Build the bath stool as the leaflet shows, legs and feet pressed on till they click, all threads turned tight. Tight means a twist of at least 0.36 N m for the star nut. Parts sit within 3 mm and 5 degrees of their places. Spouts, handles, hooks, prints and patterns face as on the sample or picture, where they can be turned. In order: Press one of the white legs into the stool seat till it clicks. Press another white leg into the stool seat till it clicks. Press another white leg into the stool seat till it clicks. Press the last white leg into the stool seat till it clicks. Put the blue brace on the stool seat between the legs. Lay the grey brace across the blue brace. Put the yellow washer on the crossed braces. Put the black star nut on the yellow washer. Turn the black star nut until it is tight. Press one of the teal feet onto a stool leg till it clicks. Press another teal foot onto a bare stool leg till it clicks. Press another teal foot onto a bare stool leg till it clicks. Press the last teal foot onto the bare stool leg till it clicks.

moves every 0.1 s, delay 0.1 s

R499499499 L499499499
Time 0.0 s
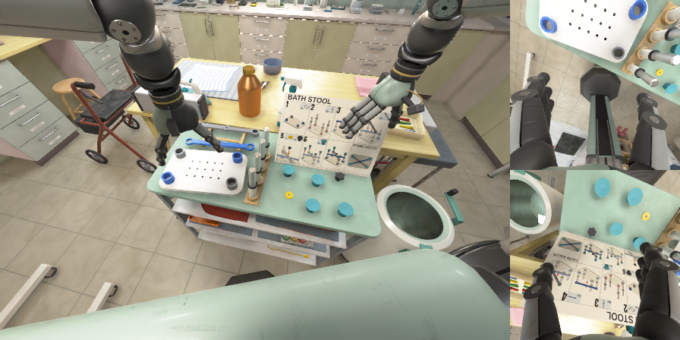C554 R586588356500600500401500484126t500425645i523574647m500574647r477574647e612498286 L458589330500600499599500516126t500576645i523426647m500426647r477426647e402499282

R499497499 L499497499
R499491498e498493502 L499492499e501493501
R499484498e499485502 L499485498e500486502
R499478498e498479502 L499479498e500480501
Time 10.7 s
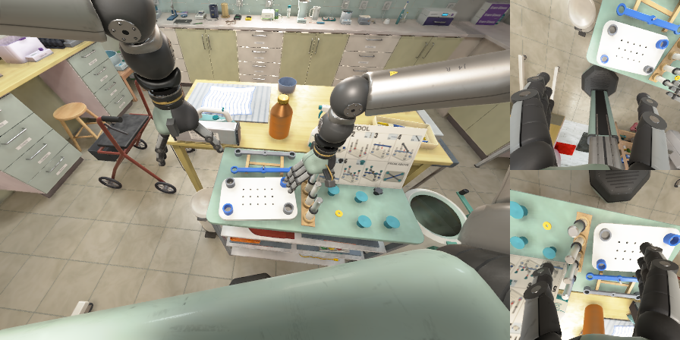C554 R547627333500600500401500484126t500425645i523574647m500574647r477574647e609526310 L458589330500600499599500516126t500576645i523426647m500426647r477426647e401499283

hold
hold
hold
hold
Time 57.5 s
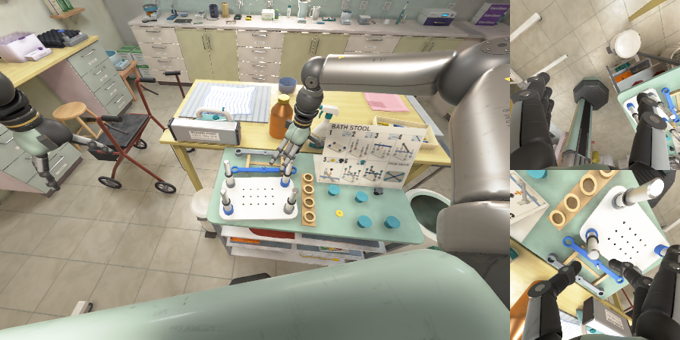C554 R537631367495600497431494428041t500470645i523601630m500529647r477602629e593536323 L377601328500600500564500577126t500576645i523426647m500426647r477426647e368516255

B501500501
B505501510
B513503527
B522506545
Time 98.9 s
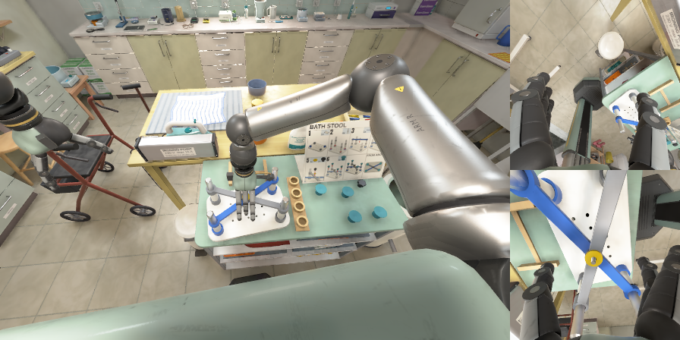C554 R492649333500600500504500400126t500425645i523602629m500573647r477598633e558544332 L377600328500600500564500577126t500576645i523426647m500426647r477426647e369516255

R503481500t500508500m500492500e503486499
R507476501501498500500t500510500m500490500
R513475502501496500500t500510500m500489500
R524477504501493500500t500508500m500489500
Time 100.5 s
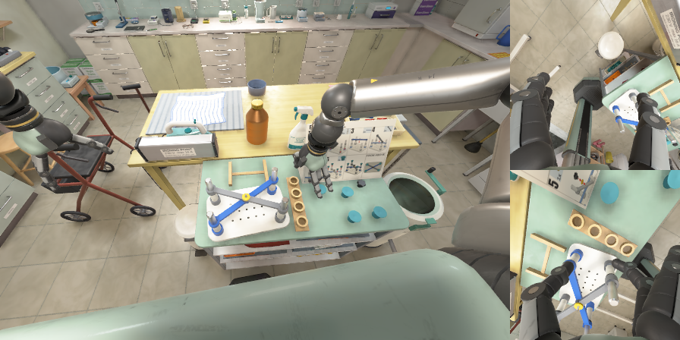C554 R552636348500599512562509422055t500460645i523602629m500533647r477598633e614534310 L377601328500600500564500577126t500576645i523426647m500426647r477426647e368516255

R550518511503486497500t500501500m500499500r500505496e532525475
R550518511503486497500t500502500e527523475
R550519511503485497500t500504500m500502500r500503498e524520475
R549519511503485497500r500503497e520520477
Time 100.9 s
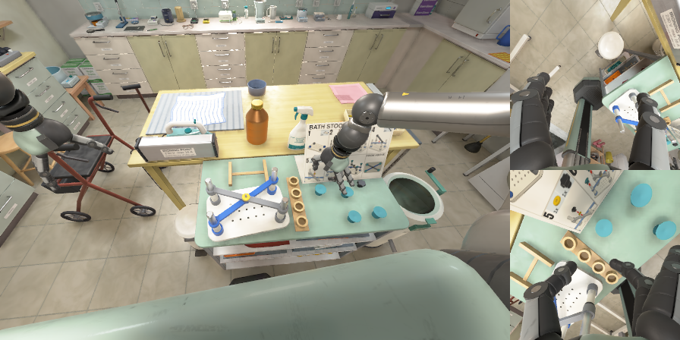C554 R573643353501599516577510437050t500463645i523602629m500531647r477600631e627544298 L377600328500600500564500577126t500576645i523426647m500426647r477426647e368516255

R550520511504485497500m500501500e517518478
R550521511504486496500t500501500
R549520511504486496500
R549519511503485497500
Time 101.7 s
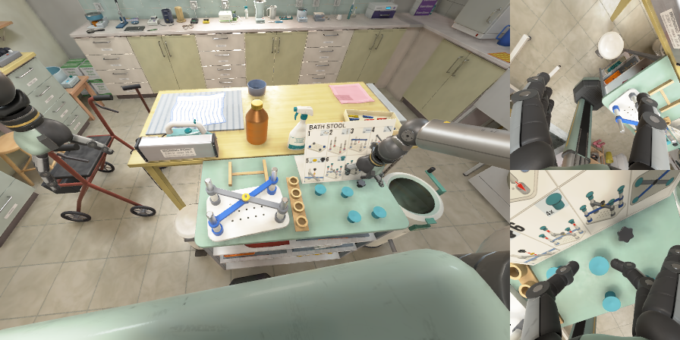C554 R616662364502597525597504476048t500466645i523602629m500532646r477603629e635553285 L377601328500600500564500577126t500576645i523426647m500426647r477426647e368517255

R536517507503489497500
R526515505502492497500
R516512503502495498500
R507506501501498499500
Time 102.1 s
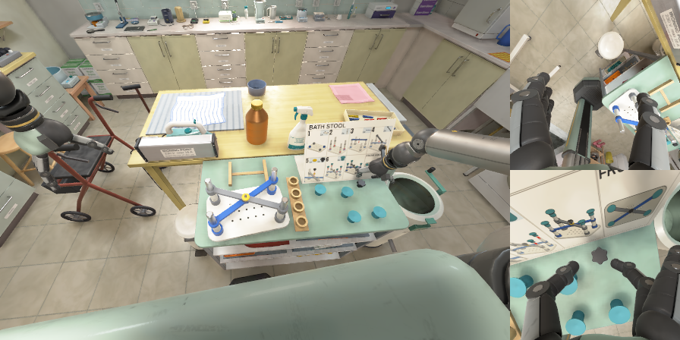C554 R629668367502596528599501490048t500466645i523602629m500532646r477603629e635555286 L377601328500600500564500577126t500576645i523426647m500426647r477426647e368517255

R501501499
R499499499
hold
hold
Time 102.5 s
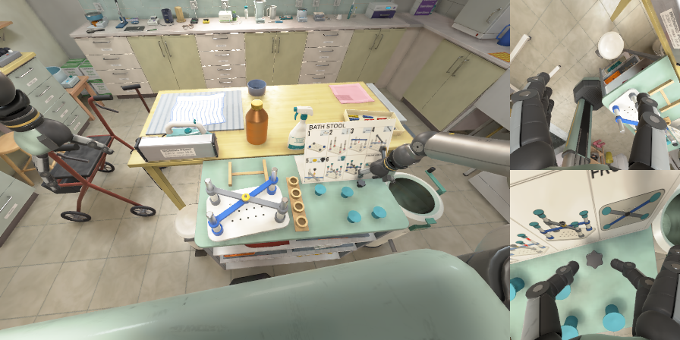C554 R631670368502596528600500492048t500466645i523602629m500532646r477603629e634556287 L377601328500600500564500577126t500576645i523426647m500426647r477426647e368517255

hold
R498499499
hold
hold
R499499498
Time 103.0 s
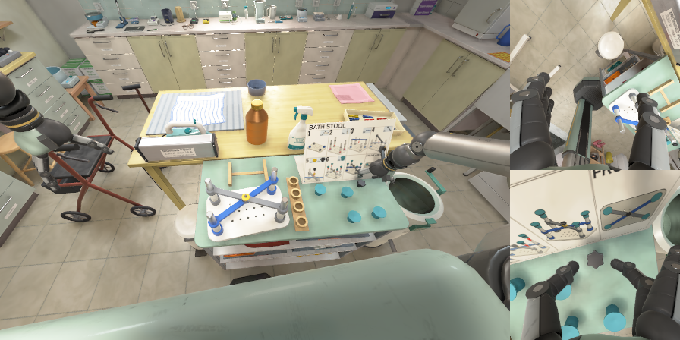C554 R631670368502596528600500492048t500466645i523602629m500532646r477603629e634556287 L377601328500600500564500577126t500576645i523426647m500426647r477426647e368517255

hold
hold
R500504498500499500500
R500510497
R500517496500499500500
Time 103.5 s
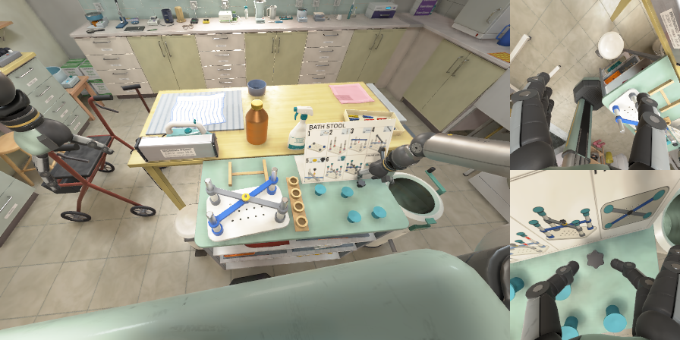C554 R631672368502596528600500492048t500466645i523602629m500532646r477603629e634556287 L377601328500600500564500577126t500576645i523426647m500426647r477426647e368517256

R500519498500499500500t500502500m500498500
R499519498t500505500m500495500
R499516499t500505500
R500512498t500505500m500495500
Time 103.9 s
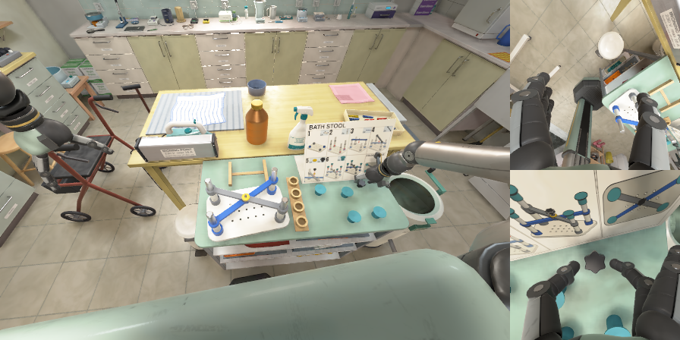C554 R631681367502596528600500493043t500468645i523602629m500529646r477603629e632559290 L377601328500600500564500577126t500576645i523426647m500426647r477426647e368517255

R500507499t500506500m500495500
Rt500506500m500495500
Rt500506500m500495500
Rt500501500m500499500
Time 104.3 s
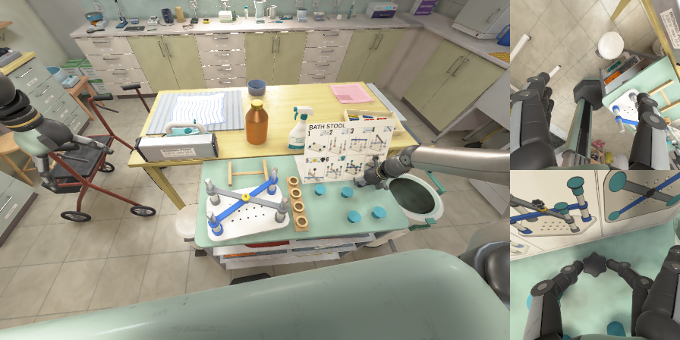C554 R631684367502596528600500493033t500473645i523602629m500525647r477603629e631561292 L377601328500600500564500577126t500576645i523426647m500426647r477426647e368517255

Rt500512496i500498501m500481494r500497503
Rt500523490i500496504m500465483r500494505
Rt500531485i500494505m500456474
R499494499i500494505m500457475r500494505
R499489499t500530486i500494505m500456475r500494505
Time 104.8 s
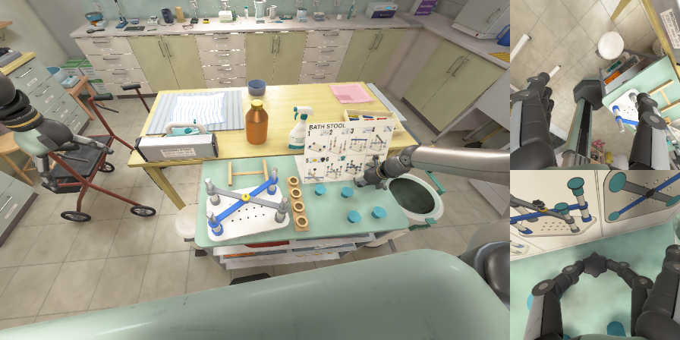C554 R631683367502596528600500493029t500476644i523598633m500523646r477597633e631561291 L377601328500600500564500577126t500576645i523426647m500426647r477426647e368517255

R500484499i500494505r500493505
R500484499i500493505r500493505
R500489499
Rr500494503
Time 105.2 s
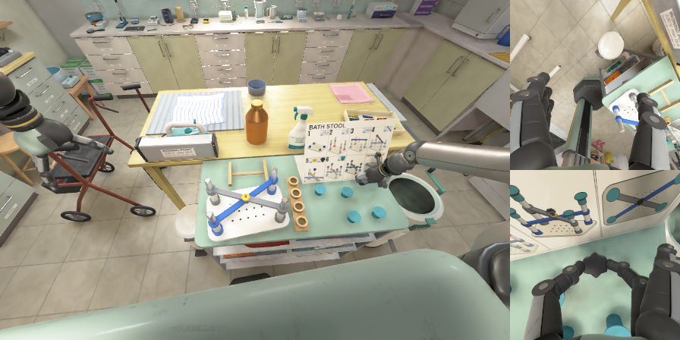C554 R631678367502596528600500493029t500476644i523591639m500523646r477590639e633559289 L377601328500600500564500577126t500576645i523426647m500426647r477426647e368517256

Ri500497502
hold
R498497499r500494503
R492489497500501500500
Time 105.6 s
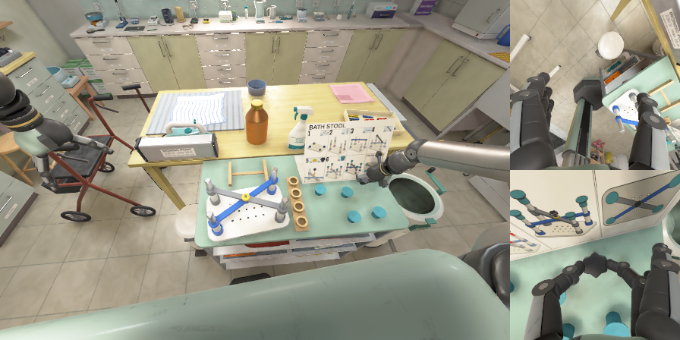C554 R631677367502596528600500493029t500476644i523588641m500523646r477585642e633559289 L377601328500600500564500577126t500576645i523426647m500426647r477426647e368517255

R483480495500502500500m500456474r500494503
R471474493500503500500
R462473490500505500500
R455474488500506500500
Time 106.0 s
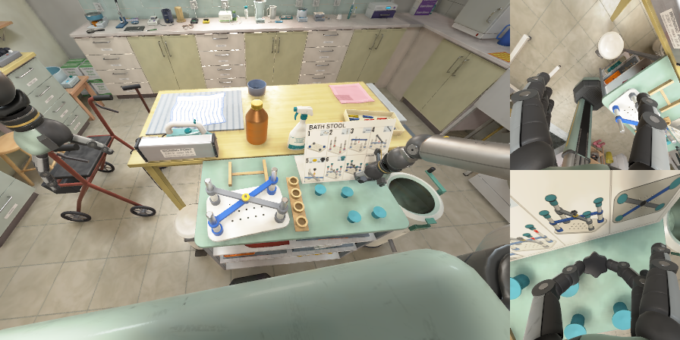C554 R624671365503596528600500491029t500476644i523587641m500523646r477579645e635556286 L377601328500600500564500577126t500576645i523426647m500426647r477426647e368517255

R452475488500507500500
R450475488500507500500
R452478488499506500500
R451478488499506500500e489491520 Le501500502
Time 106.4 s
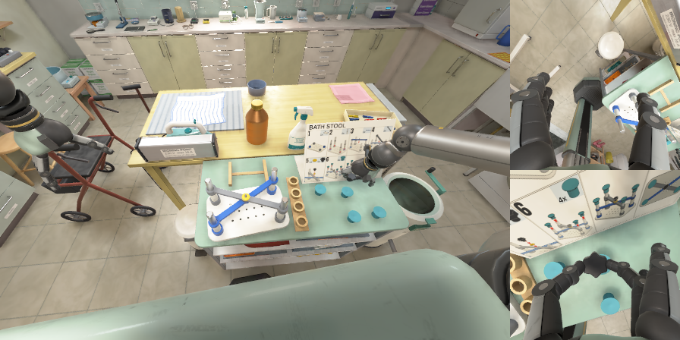C554 R604660360506596528598500480029t500476644i523587641m500523646r477578645e635554285 L377601328500600500564500577126t500576645i523426647m500426647r477426647e368517256

R451478487500507500500e486491525
R452478488500507500500e482491527
R450478487500507501500e478489532
R451479488500506501500e474490534
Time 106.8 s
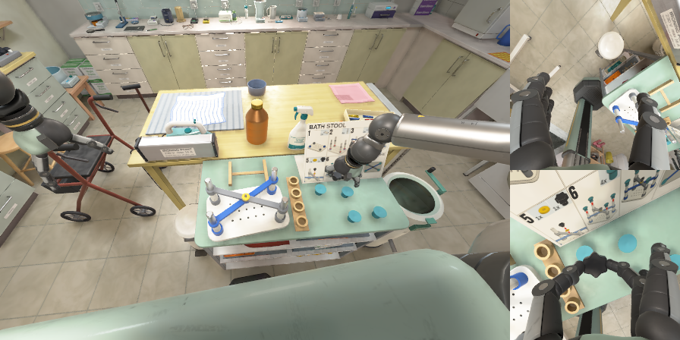C554 R583650355508596527596500471029t500476644i523587641m500523646r477578645e630550294 L377600328500600500564500577126t500576645i523426647m500426647r477426647e368516255

R452480487499506500500e469490536
R451481487499507500500e465487536
R449480487500507500500e456477538
R450481487500507500500e450467535
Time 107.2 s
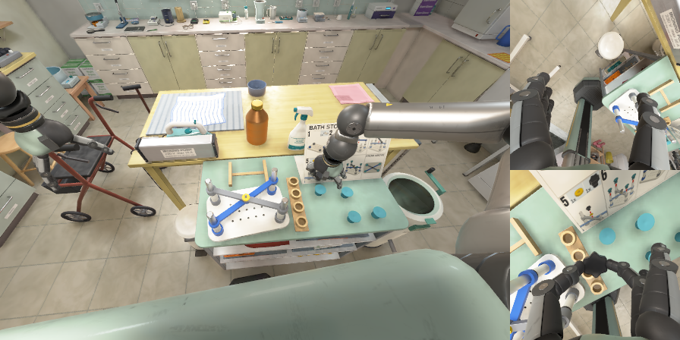C554 R559641349511596526592500461029t500476644i523587641m500523646r477578645e613542312 L377601328500600500564500577126t500576645i523426647m500426647r477426647e368517255

R450481487499507500500e444463531
R453485487499507500500e442469525
R453486487500507500500e441469519
R453488487500507501500e443476514
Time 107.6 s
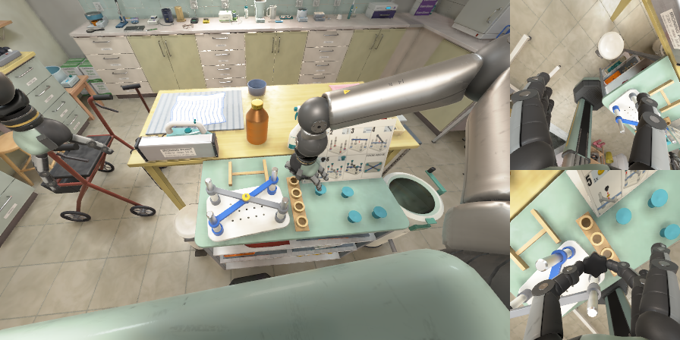C554 R538633344514596525588500452029t500476644i523587641m500523646r477578645e588527323 L377601328500600500564500577126t500576645i523426647m500426647r477426647e368516255

R452489487500507501500e443481510
R452493488499506500500e442485507
R453497488499506500500e444492504
R452502487500507501500e443494500
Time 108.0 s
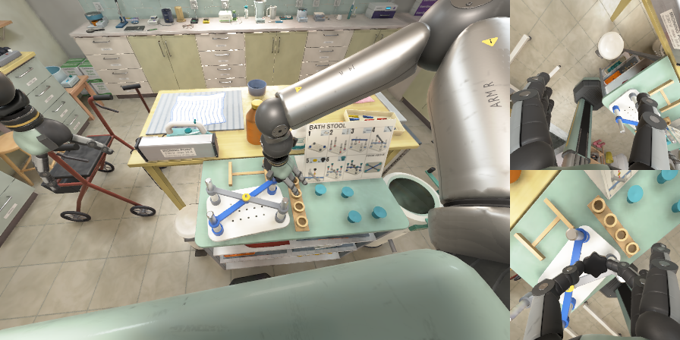C554 R517630339516596523582500443029t500476644i523587641m500523646r477578645e563521327 L377601328500600500564500577126t500576645i523426647m500426647r477426647e368517255

R453507487500507501500e444499498
R459513489500505500500e451510499
R465520490500504501500e459519500
R475524493500504501500
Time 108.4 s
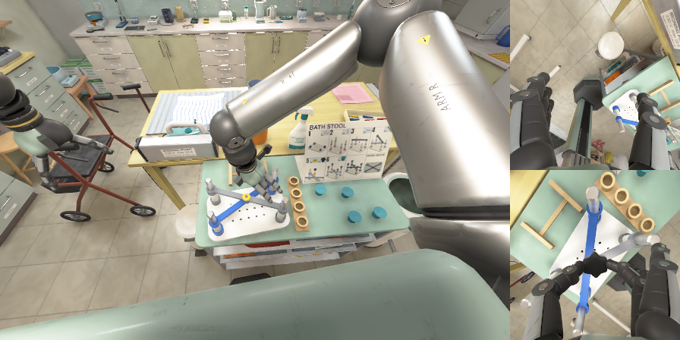C554 R497634334518596522577500436029t500476644i523587641m500523646r477578645e541523326 L377601328500600500564500577126t500576645i523426647m500426647r477426647e369516255

R486523496
R495513497
R500504498
hold
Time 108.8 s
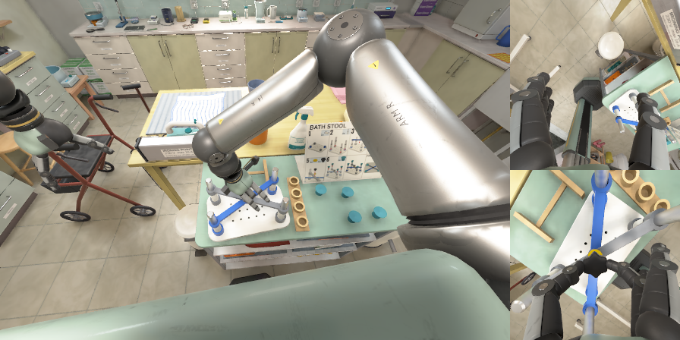C554 R491642332519596521575500434029t500476644i523587641m500523646r477578645e536529326 L377601328500600500564500577126t500576645i523426647m500426647r477426647e369516255

hold
hold
hold
R502499500
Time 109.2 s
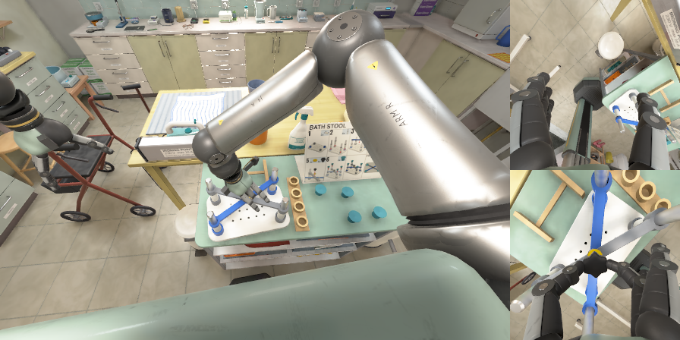C554 R491642332518596521575500434029t500476644i523587641m500523646r477578645e536529326 L377601328500600500564500577126t500576645i523426647m500426647r477426647e369516255

R503499500
hold
hold
hold
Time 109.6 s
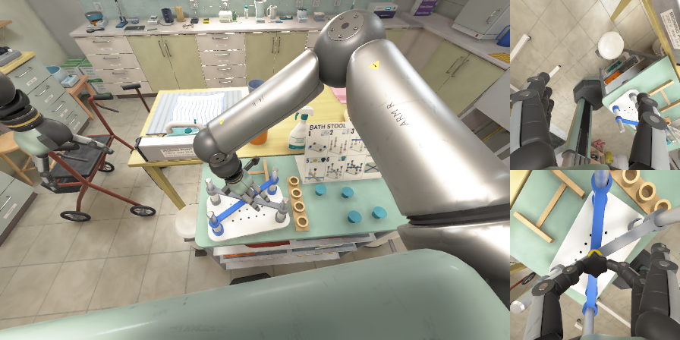C554 R492642332518596521575500434029t500476644i523587641m500523646r477578645e536529326 L377601328500600500564500577126t500576645i523426647m500426647r477426647e369516255

R501501501
R501502502501500500500
R501504501
R501504499
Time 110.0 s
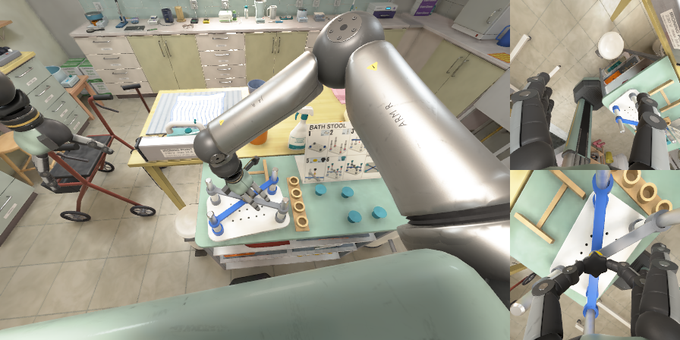C554 R492643333518596522575501434029t500476644i523587641m500523646r477578645e536529326 L377601328500600500564500577126t500576645i523426647m500426647r477426647e369516255

R502504499
R502504499
R501504499
R501503499
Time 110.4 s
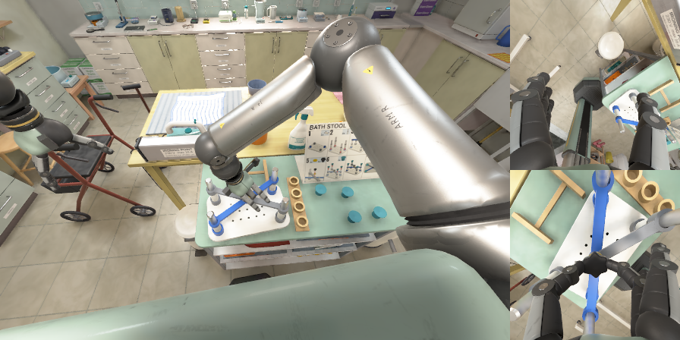C554 R492645333518596522575501434029t500476644i523587641m500523646r477578645e535531326 L377601328500600500564500577126t500576645i523426647m500426647r477426647e369516255

R501503499
R501504499
R501504499
R501503499
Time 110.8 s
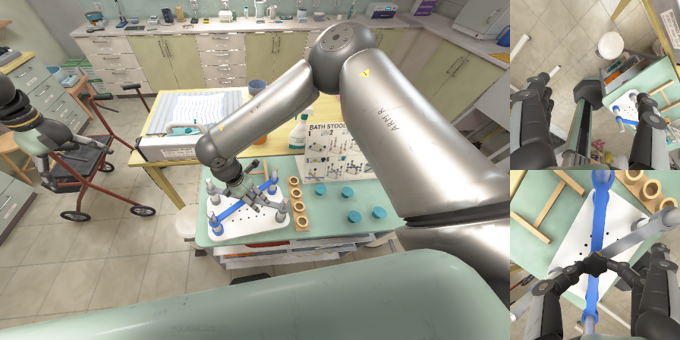C554 R492647333518596522575501434029t500476644i523587641m500523646r477578645e535532327 L377601328500600500564500577126t500576645i523426647m500426647r477426647e369516255

R502502499
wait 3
Rt500515495m500475490
Rt500499500m500499500
Rm500500501
